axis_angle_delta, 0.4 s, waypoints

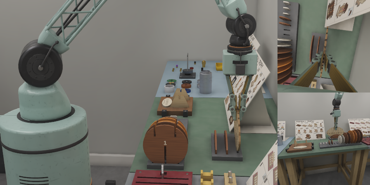R 253 -667 127, 0 0 -100, -1 -100 0, 5. Base. Camera -1321 -517 700, 95 13 -29, 13 -99 -3

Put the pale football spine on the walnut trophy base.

position: 1.4 0.7 5.8; gripper: 0.0
base: 0.0 0.0 0.0
